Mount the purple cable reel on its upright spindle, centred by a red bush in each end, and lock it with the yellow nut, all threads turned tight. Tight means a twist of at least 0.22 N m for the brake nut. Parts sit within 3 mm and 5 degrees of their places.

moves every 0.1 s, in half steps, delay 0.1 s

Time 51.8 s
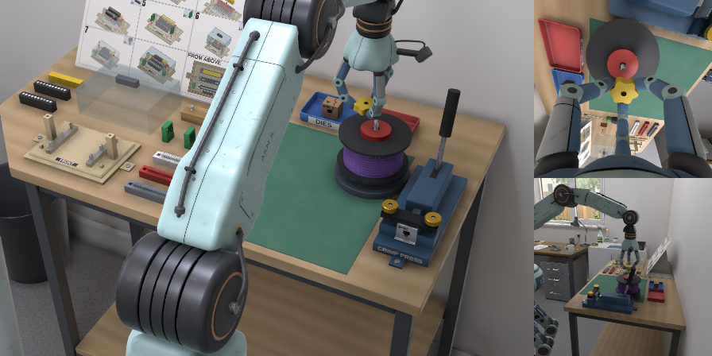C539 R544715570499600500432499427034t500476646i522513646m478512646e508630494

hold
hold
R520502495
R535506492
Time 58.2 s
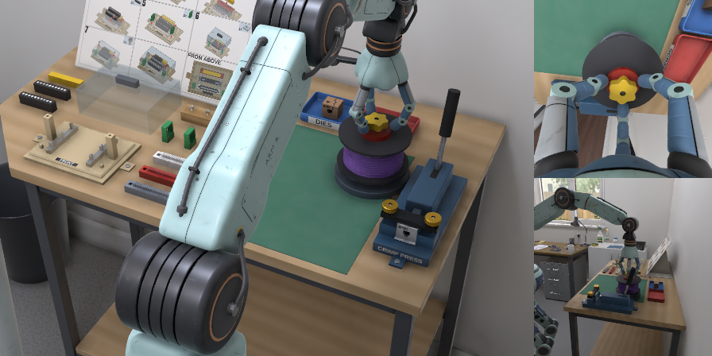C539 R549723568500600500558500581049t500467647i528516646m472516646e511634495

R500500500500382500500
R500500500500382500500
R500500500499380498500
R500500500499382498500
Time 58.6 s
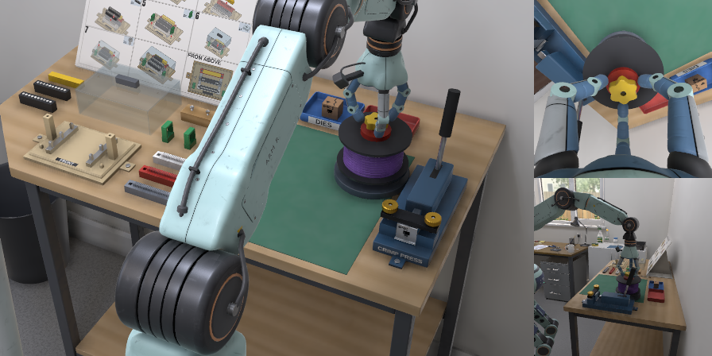C539 R549723568500600500475500597049t500467647i528516646m472516646e511634495

R500498500500382500500
R500500500500380500500
R500500500500382500500
R500500500499382498500
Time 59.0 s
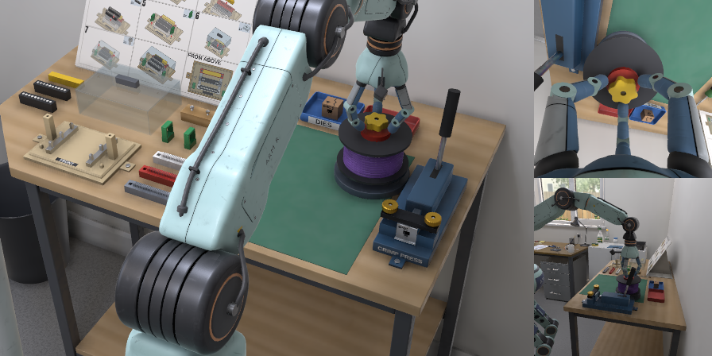C539 R549723568500600500409500542049t500467647i528516646m472516646e511634495

R500500500501382497500
R500500500500382500500
R500498500500382500500
R500500500500388500500
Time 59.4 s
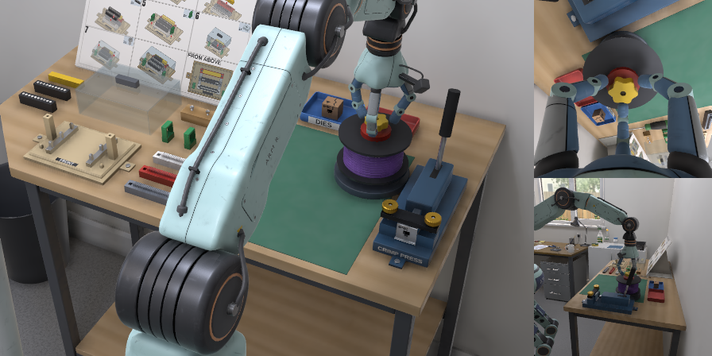C539 R549723568500600500405500467049t500467647i528516646m472516646e511634495

R500500500500428500500
hold
hold
hold
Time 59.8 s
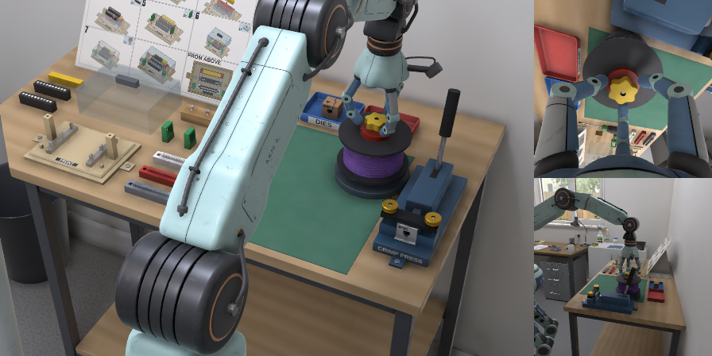C539 R549723568500600500436499424049t500467647i528516646m472516646e511634495

R500498500502506499500t500512500i490494500m510494500
R500500500500512500500
R500500500500518500500t500505500i496498500m504498500
R500502500500528500500t500503498i496498498m505497498
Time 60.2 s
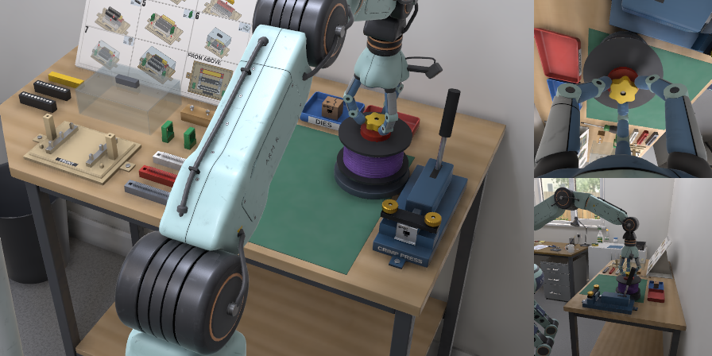C539 R549723568500600500431500428036t500475647i523513647m477514647e511634495

R500502500500562500500t500508495i489494494m511493494
R500502500500598500500t500509496
R500500500500614500500i489494495m511492495
R500500500501618502500t500510497i487494495m512492495
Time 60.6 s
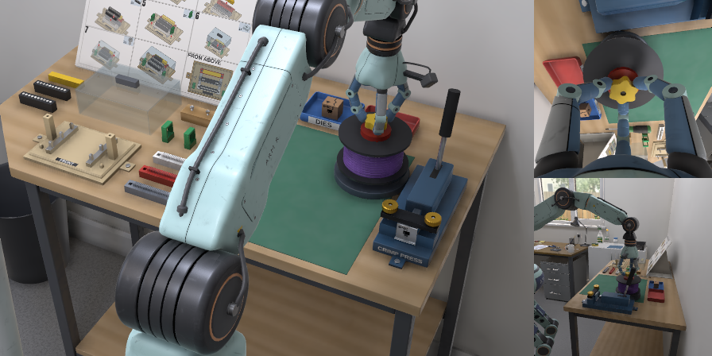C539 R549723568500600500404500474035t500475646i523512646m478513646e511633495

R500500500501618502500t500511496i486493494m514491494
R500500500501618502500t500512495i485493493m514490493
R500500500498618501500
R500500500498620501500
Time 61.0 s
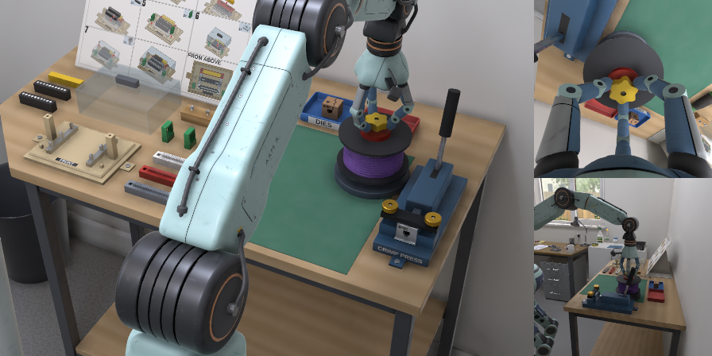C539 R549723568500600500418500557035t500475646i522513646m478513646e511634495

R501500502501620502500
R501498502501618502500
R500500500500616500500
R500500500500618500500
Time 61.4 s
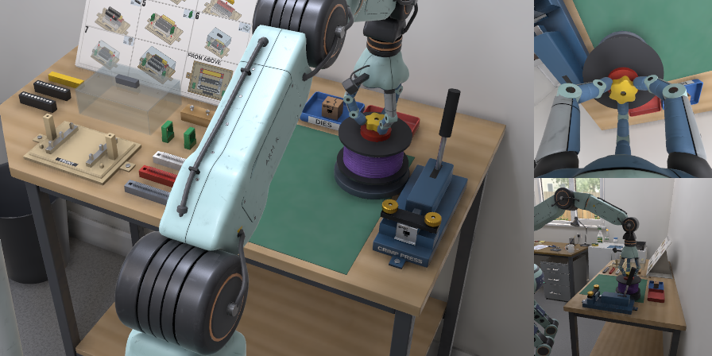C539 R549723568500600500492500600035t500475646i522512646m478513646e511634495

R501498502501618502500
R501500502501618502500
R500500500500618500500
R500498500500618500500
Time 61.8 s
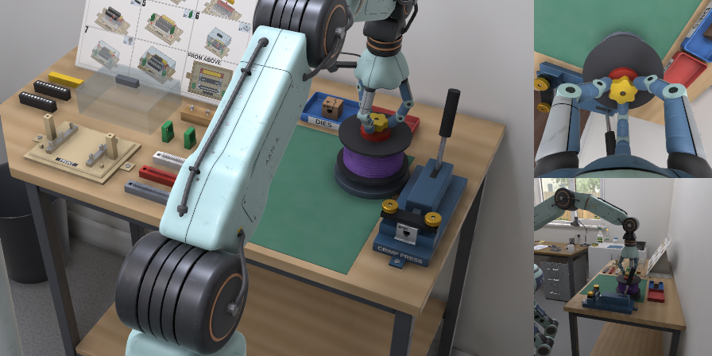C539 R549723568500600500572500570035t500475646i522512646m478512646e511634495

R500498500500618500500
R502500499501618502500
R502500499503618501500
R500498500500618500500
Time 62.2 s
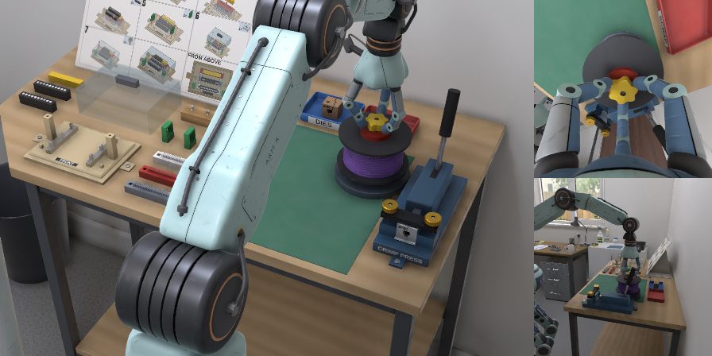C539 R549723568499600500599501489035t500475646i522512646m478512646e511634495

R500498500500618500500
R500500500500618500500
R500500500500616500500
R500500500500618500500
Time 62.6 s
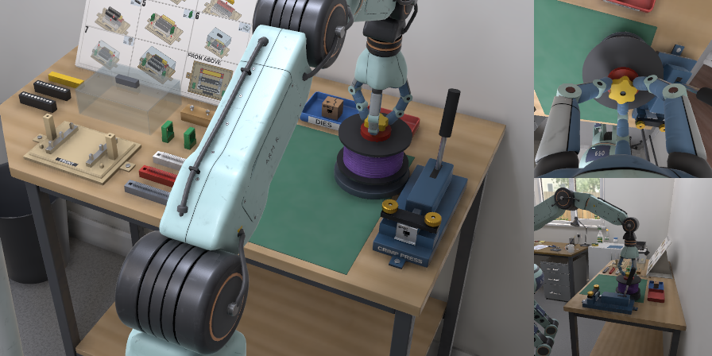C539 R549723568500600500555500417035t500475646i522512646m478512646e511634495

R500500500500618500500
R500498500500610500500
R500498500500570500500
R500500500500526500500
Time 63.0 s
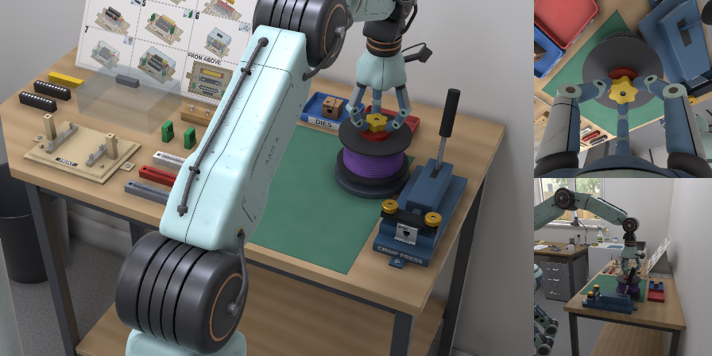C539 R549723568500600500477500403035t500475646i522512646m478512646e511634495

Rt500510496i488494495m512491494
Rt500507498i491495497m509493496
R500498500500498500500t500506498i493497498m507495497
R500498500500494500500t500502499i497499499m503498499
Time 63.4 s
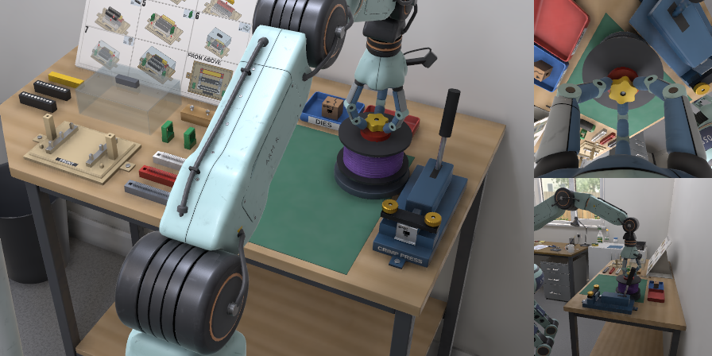C539 R549723568500600500473500404035t500474646i522513646m478512646e511634495

R500500500500488500500t500499500i501500500m499501500
R500500500500484500500t500497500i503501500m498502500
R500500500500476500500t500496500i504502500m497502500
R500500500500440500500
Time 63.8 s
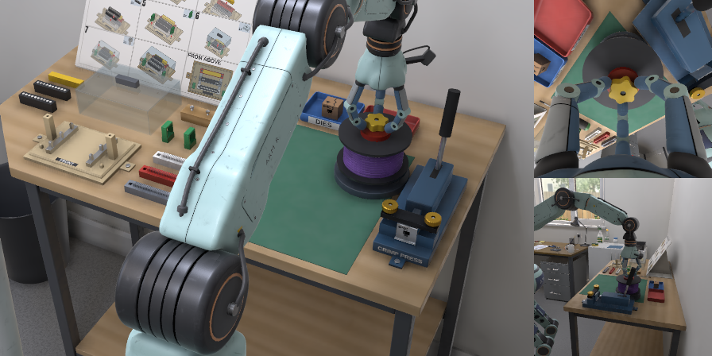C539 R549723568500600500485500401041t500472646i525514646m475514646e511634495

R500500500500404500500t500497500m498502500
R500500500500386500500i502501500m498501500
R500500500499382498500t500498500m498501500
R500500500501382497500
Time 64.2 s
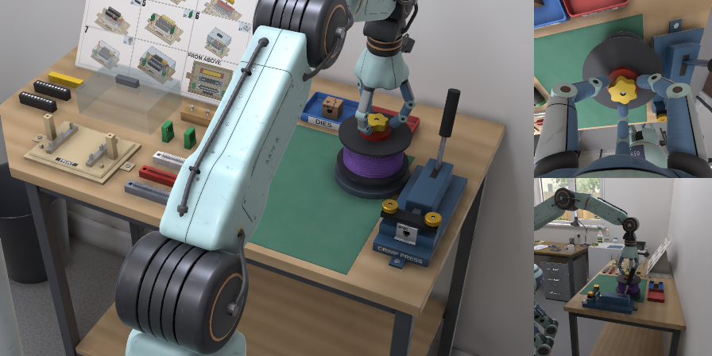C539 R549723568500600500560500420047t500469646i527516646m473515646e511634495

R500500500500382500500
R502500499500382500500
R500500500500380500500
R500500500500380500500
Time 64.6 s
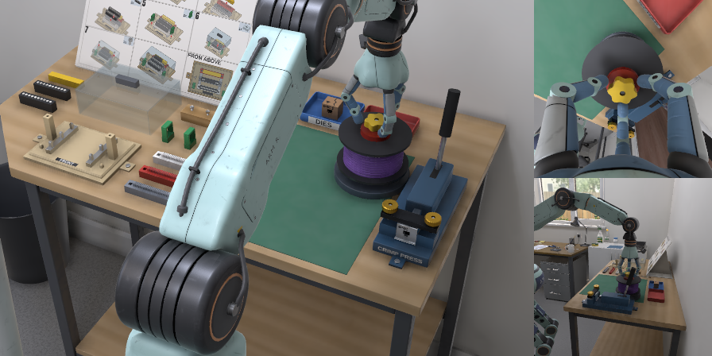C539 R549723568500600500600500495048t500468646i528516646m472516646e511634495

R500500500500382500500
R500500500500382500500
R500500500499382498500
R500500500499382498500
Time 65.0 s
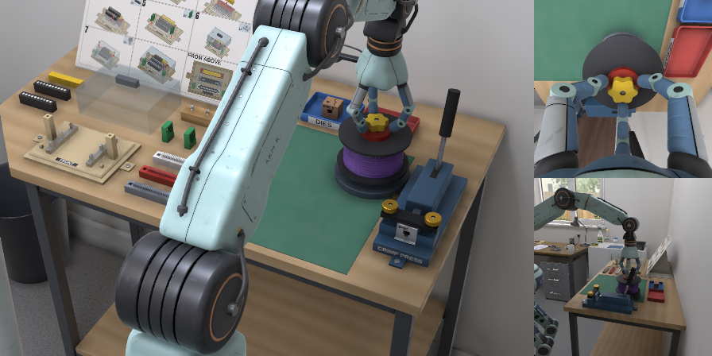C539 R549723568500600500567500574048t500468646i528516646m472516646e511634495

R500500500500384500500
R500500500500382500500
R500500500500380500500
R500500500500382500500
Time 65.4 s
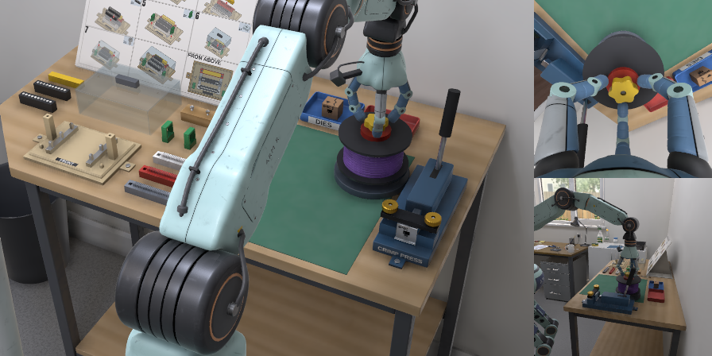C539 R549723568500600500485500599048t500468646i528516646m472516646e511634495

R500500500499382498500
R500500500501382497500
R500500500500382500500
R500500500500382500500
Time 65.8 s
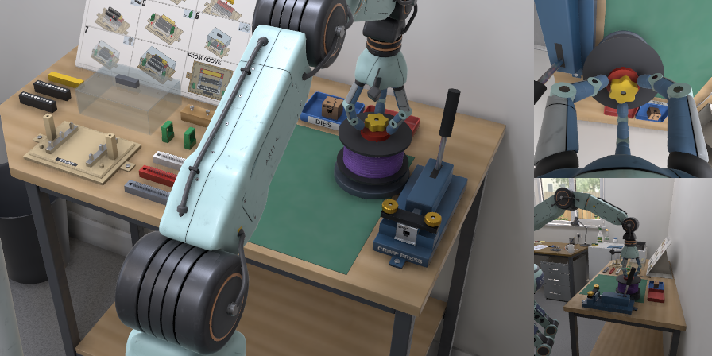C539 R549723568500600500414500552048t500468646i528516646m472516646e511634495

R500500500500382500500
R500498500499382498500
R500500500499382498500
R498500501500382500500
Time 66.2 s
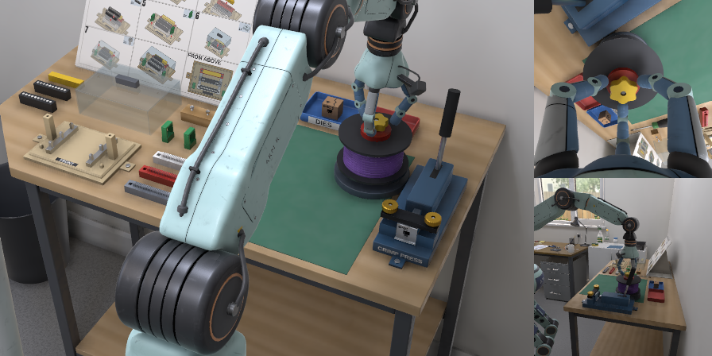C539 R549723568500600500406500467048t500468646i528516646m472516646e511634495

R500500500500390500500
R500500500502430499500
hold
hold
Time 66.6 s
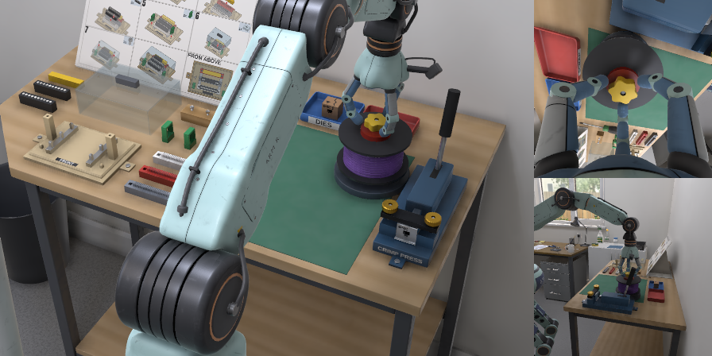C539 R549723568500600500435500424048t500468646i528516646m472516646e511634495

hold
R500500500500506500500t500505500i496498500m505498500
R500500500500512500500t500511500i490495500m510495500
R500500500500518500500t500508500i493496500m507496500
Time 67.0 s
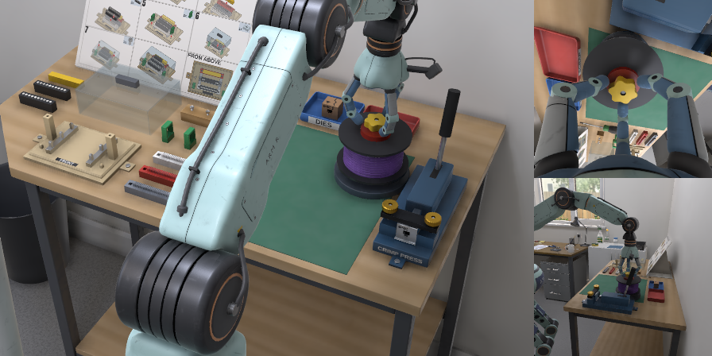C539 R549723568500600500432500427040t500473646i524514646m476514646e511633495

R500500500500528500500t500503499i495497498m505497498
R500500500500562500500t500506497i490494495m509494495
R500502500500598500500t500512495i484491492m515490492
R500500500501614502500i485492493
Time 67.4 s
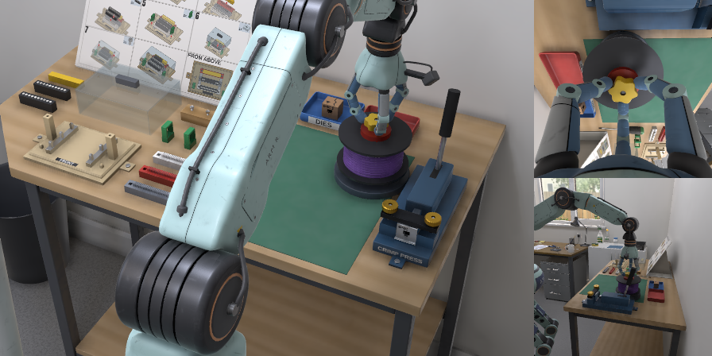C539 R549723568500600500407500463035t500475646i522512646m478513646e511633495

R500500500499618503500
R500500500499618503500
R500500500500620500500
R500498500500618500500
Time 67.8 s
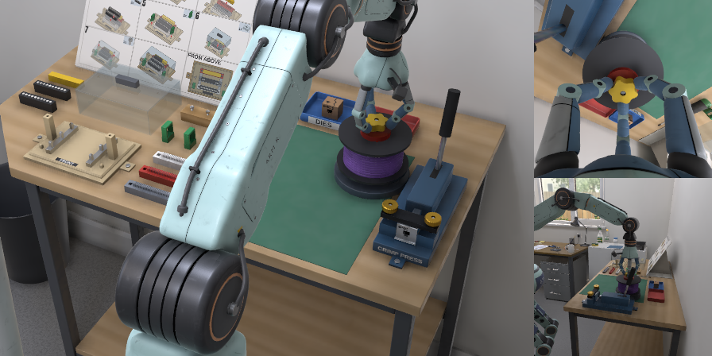C539 R549723568500600500412500548035t500475646i522512646m478513646e511634495

R500500500501618502500
R500500500501618502500
R500498500501616502500
R500500500501618502500
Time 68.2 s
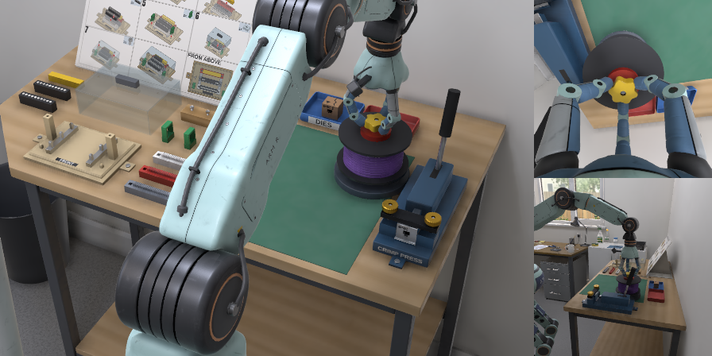C539 R549723568500600500481500598035t500475646i522512646m478513646e511634495

R500500500500618500500
R500500500500618500500
R500500500501618502500
R500498500501618502500
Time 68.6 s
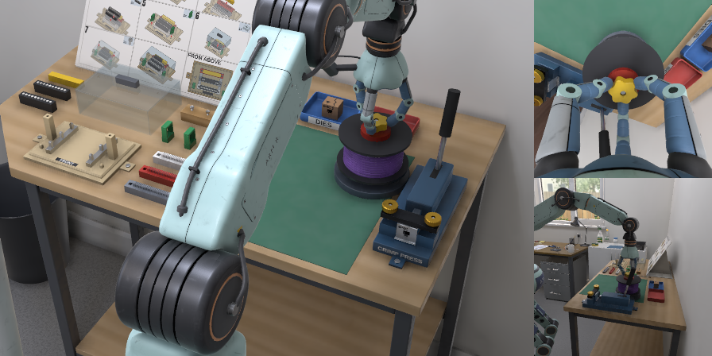C539 R549723568500600500564500577035t500475646i522512646m478513646e511634495

R501500502500618500500
R501500502500620500500
R500498500501618502500
R500500500501618502500
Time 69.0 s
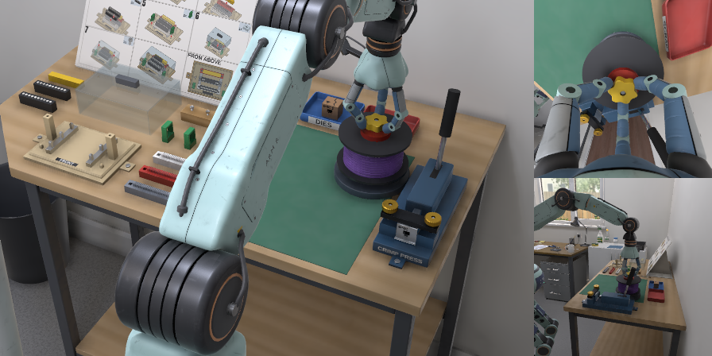C539 R549723568499600500600501500035t500475646i522512646m478513646e511634495

R500500500500618500500
R500498500500618500500
R500500500500618500500t500511495i485493494m513491494
R500500500500618500500
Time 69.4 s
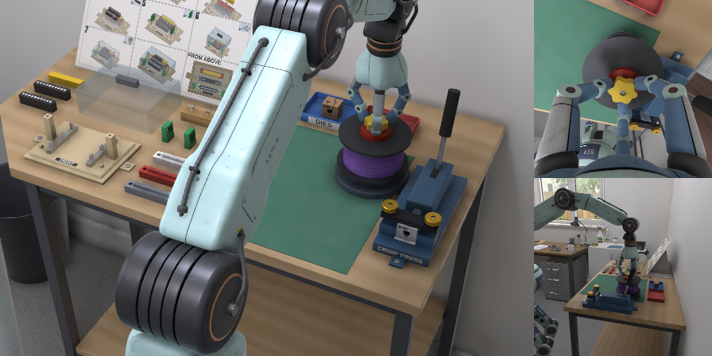C539 R549723568499600500564500423035t500475646i522512646m478513646e511634495

R500500500500618500500
R500500500500618500500
R500498500500610500500
R500498500500570500500
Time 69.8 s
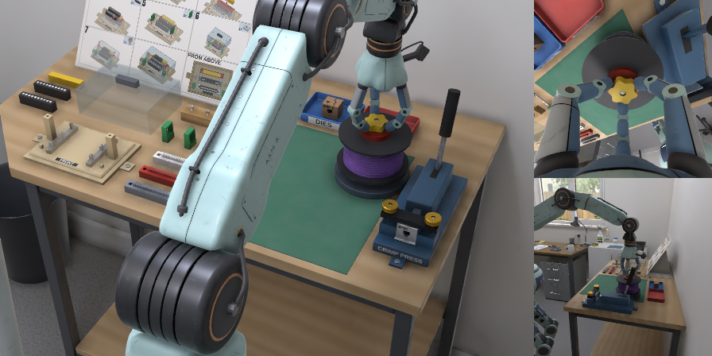C539 R549723568500600500484500401035t500475646i522512646m478512646e511634495

hold
hold
hold
hold
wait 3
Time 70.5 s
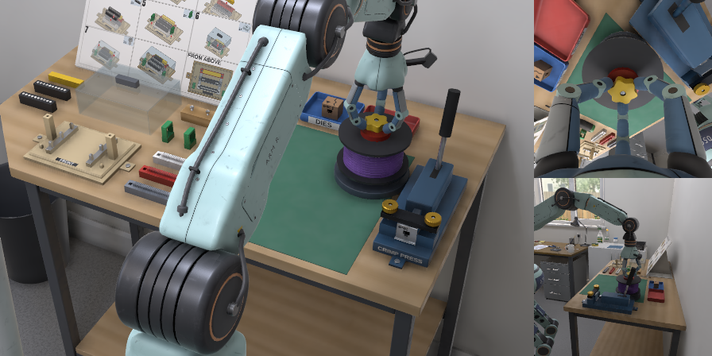C539 R549723568500600500473500404035t500475646i522513646m478512646e511634495

R500498500500494500500t500506498i493496497m507495497
R500498500500488500500t500499500i499500500m501500500
R500498500500486500500t500498500i502501500m498501500
R500498500500476500500t500496500i504502500m497502500
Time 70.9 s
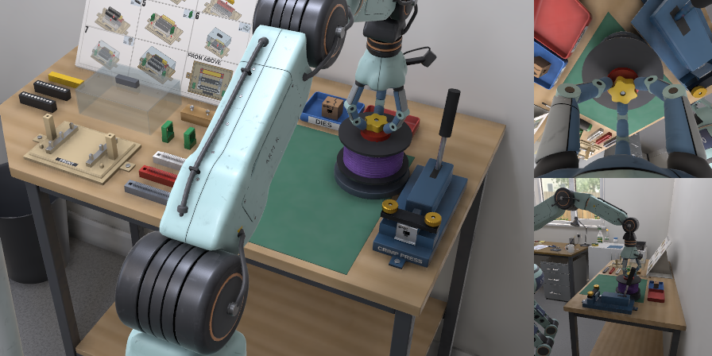C539 R549723568500600500480500402038t500473646i523514646m476513646e511634495

R500500500500440500500m497502500
R500500500500404500500
R500500500500386500500t500498500i503501500m498502500
R500500500499382498500
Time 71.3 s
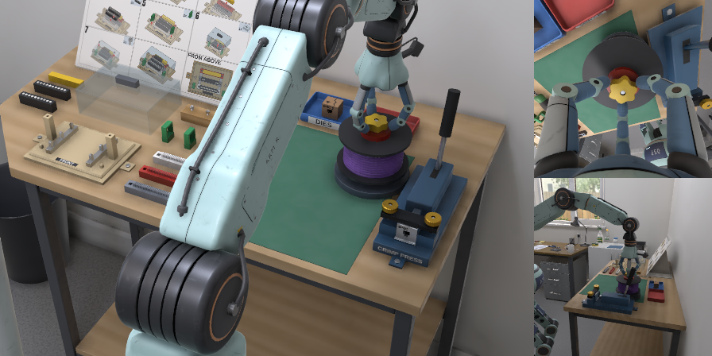C539 R549723568500600500541500409045t500470646i526515646m473515646e511634495

R500500500501384497500t500498500
R500500500500382500500t500498501
R500500500500382500500
R500502500500382500500
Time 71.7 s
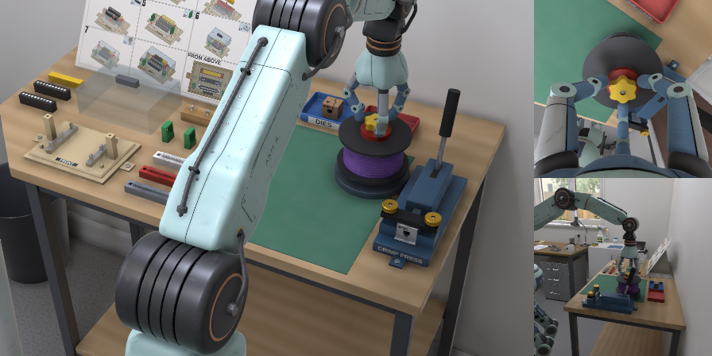C539 R549723568500600500596500474048t500467647i528516646m473516646e511634495

R500500500500384500500
R500500500500382500500
R500500500500382500500
R500500500499382498500
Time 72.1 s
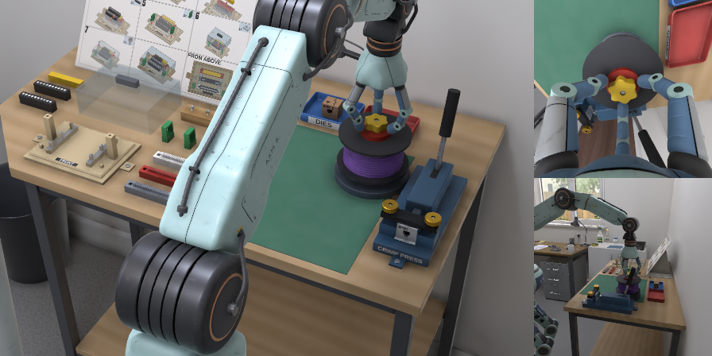C539 R549723568500600500582500557048t500467647i528516646m473516646e511634495

R500500500499382498500
R500498500500380500500
R500500500500380500500
R500500500500382500500
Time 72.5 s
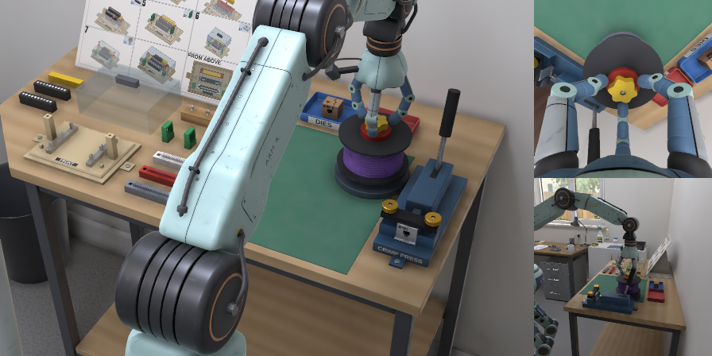C539 R549723568500600500508500600048t500467647i528516646m473516646e511634495

R500500500500382500500
R500500500499384498500
R500500500501382497500
R500500500500380500500
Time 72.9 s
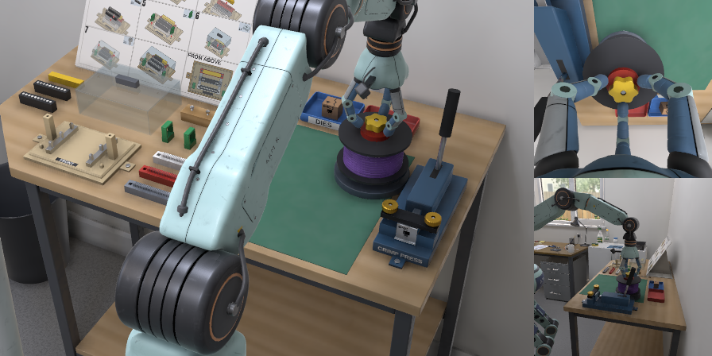C539 R549723568500600500437500577048t500467647i528516646m473516646e511634495

R500500500500382500500
R500500500500382500500
R500500500499382498500
R500500500501382497500
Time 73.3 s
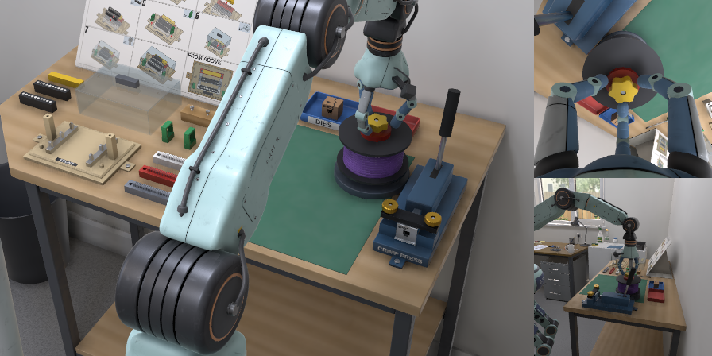C539 R549723568500600500401500488048t500467647i528516646m473516646e511634495

R500500500502384499500
R500500500500390500500
R500500500499430498500
hold
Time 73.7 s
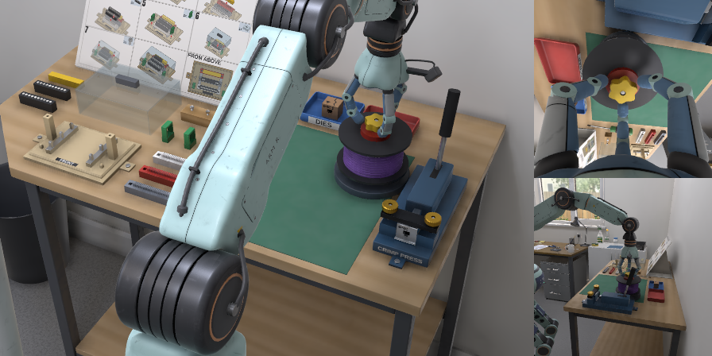C539 R549723568500600500434500425048t500467647i528516646m473516646e511634495

R500500500500496500500
hold
hold
hold
hold
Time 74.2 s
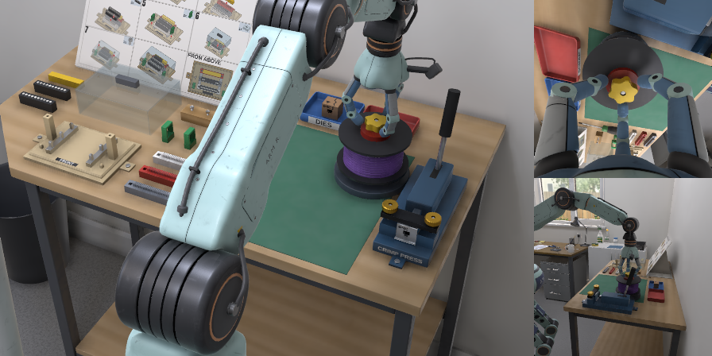C539 R549723568500600500435500424048t500467647i528516646m473516646e511634495

R500500500500506500500t500512500i491495501m509495501
R500500500500512500500
R500500500500518500500t500503499i498499500m501499500
R500500500500528500500t500504498i495497497m506496497
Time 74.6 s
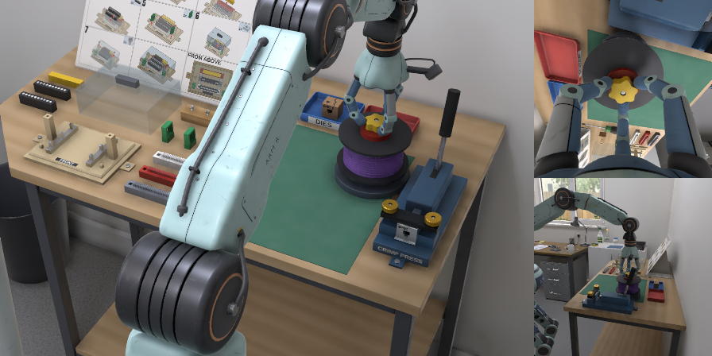C539 R549723568500600500429500430037t500474648i523513648m477514648e511634495

R500500500500562500500t500509496i488494494m512492494
R500500500501598502500
R500498500501614502500t500509496
R500498500500618500500t500510496i487493495m513491494
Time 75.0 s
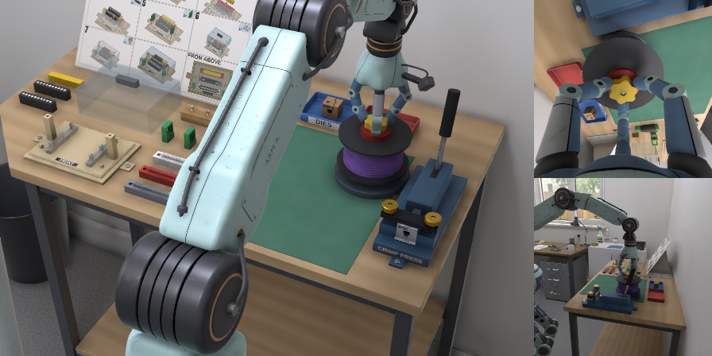C539 R549723568500600500401500485035t500475646i522512646m478513646e511634495

R500500500500618500500t500512495i485492493m514490492
R500498500501618502500i484492493m515489492
R500498500501618502500
R500498500501618502500
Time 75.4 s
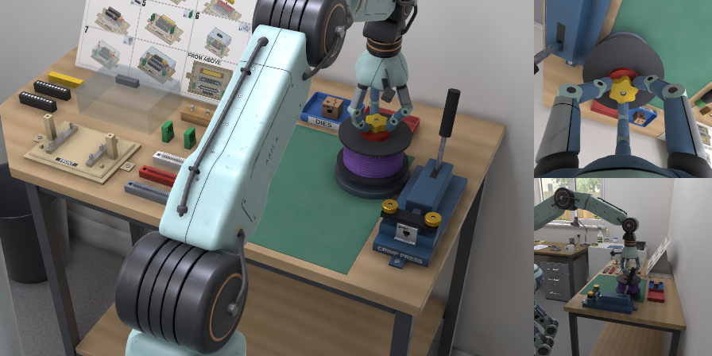C539 R549723568500600500425500567035t500475646i522512646m478513646e511634495

R500498500500618500500
R500498500500618500500
R501498502501618502500
R501498502501616502500
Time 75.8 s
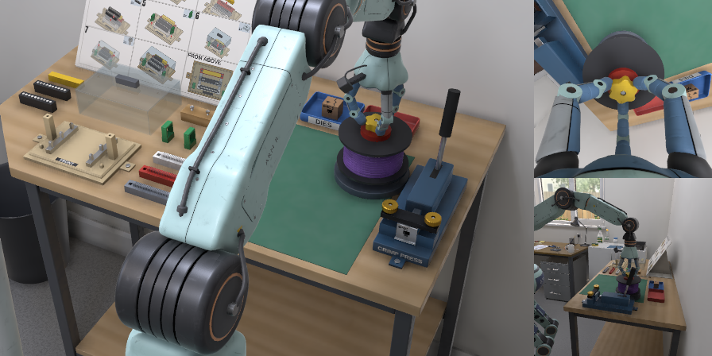C539 R549724568500600500504500600035t500475646i522512646m478513646e511634495

R500498500501616502500
R500498500501618502500
R502498499500618500500
R500498500500618500500
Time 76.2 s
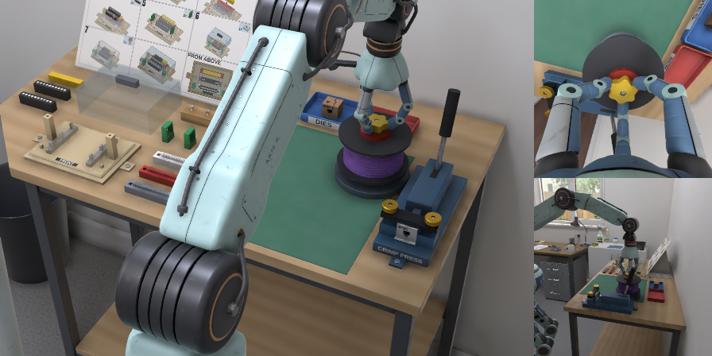C539 R549724568500600500579500561035t500475646i522512646m478513646e511634495

R500498500500618500500
R502498499501618502500
R500498500500618500500
R500498500500618500500
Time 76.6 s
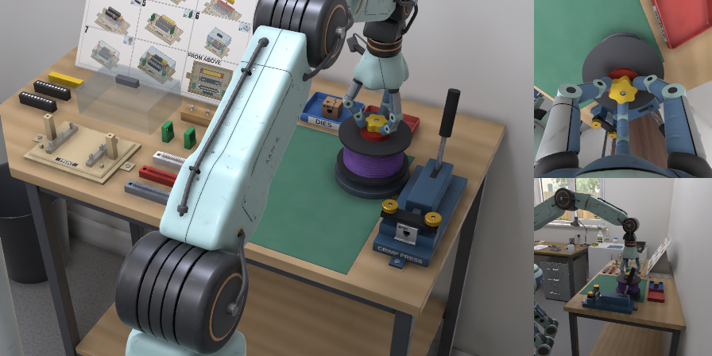C539 R549724568500600500598500479035t500475646i522512646m478512646e511634495

R500498500500620500500
R500498500500620500500
R500498500500618500500
R500498500500616500500
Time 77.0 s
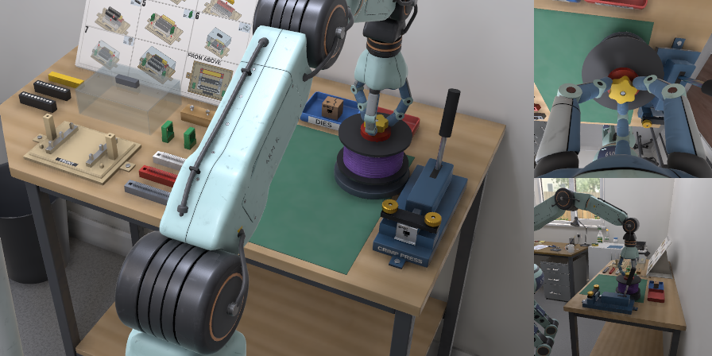C539 R549724568500600500546500411035t500475646i522512646m478512646e511634495

R500498500500618500500
R500498500500610500500
R500498500500570500500
hold
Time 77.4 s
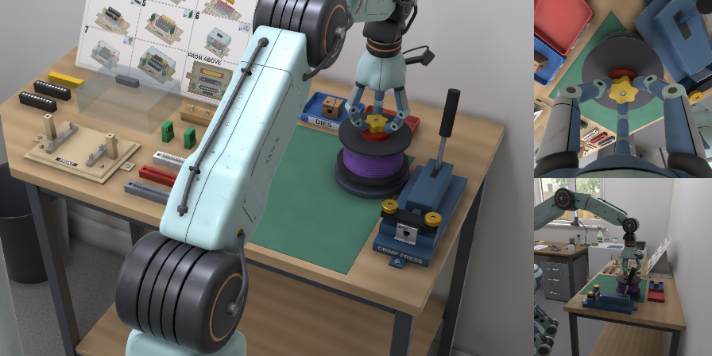C539 R549724568500600500474500403035t500475646i522512646m478512646e511634495

Rt500510496i487495495m512491494
Rt500508497i490496496m509492495
Rt500506498i492497497m507494497
R500498500500494500500t500502499i497499499m503498499
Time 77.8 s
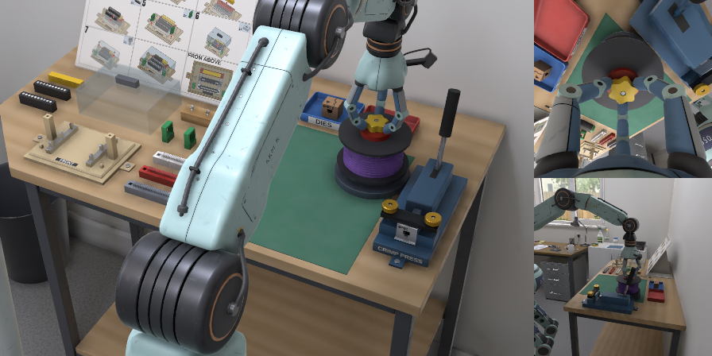C539 R549724568500600500473500404035t500475646i522513646m477512646e511634495

R500498500500488500500t500499500i501500500m500501500
R500500500500484500500t500497500i503501500m498502500
R500500500500476500500t500495500i505501500m497503500
R500500500500444500500t500494500i505502500m496503500
